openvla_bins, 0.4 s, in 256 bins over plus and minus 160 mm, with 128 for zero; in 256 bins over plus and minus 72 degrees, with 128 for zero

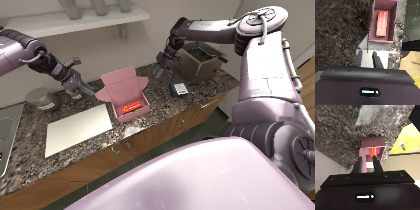R -7 -188 653, -52 69 51, 45 73 -52, 30. L -361 -77 568, 33 40 85, 45 73 -52, 30. Base. Camera 629, 0 -58 -81

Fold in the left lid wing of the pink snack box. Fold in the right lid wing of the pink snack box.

99 132 158 129 128 128 70 136 138 151 128 128 128 69 128 128 128
